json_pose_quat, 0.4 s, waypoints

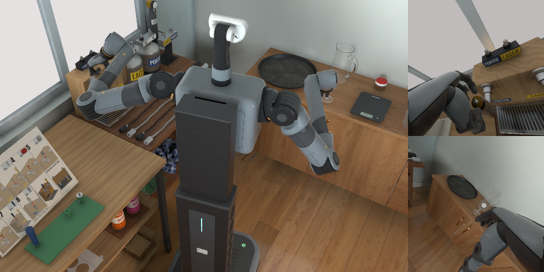R 512 -324 212, 0 0 -100, 100 0 0, 96, tips 17 -13 122, 29 106 123, 6 107 125, -18 107 121. L 299 655 280, 1 0 -100, 20 -98 0, 19, tips 18 -22 107, 26 -71 109, 6 -44 75, -13 -40 66. Base. Camera -1063 -322 1395, 69 24 -68, 32 -95 -1
{"right": {"position": [0.512, -0.324, 0.212], "rotation": [0.000, 0.707, 0.707, 0.000], "gripper": 0.096, "thumb": [0.017, -0.013, 0.122], "index": [0.029, 0.106, 0.123], "middle": [0.006, 0.107, 0.125], "ring": [-0.018, 0.107, 0.121]}, "left": {"position": [0.299, 0.655, 0.280], "rotation": [0.000, 0.995, 0.098, 0.006], "gripper": 0.019, "thumb": [0.018, -0.022, 0.107], "index": [0.026, -0.071, 0.109], "middle": [0.006, -0.044, 0.075], "ring": [-0.013, -0.040, 0.066]}, "base": [0.000, 0.000, 0.000]}

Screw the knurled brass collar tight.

{"left": {"position": [0.298, 0.655, 0.281], "rotation": [-0.001, 0.994, 0.112, 0.001], "gripper": 0.018, "thumb": [0.017, -0.023, 0.108], "index": [0.026, -0.069, 0.109], "middle": [0.006, -0.044, 0.074]}}
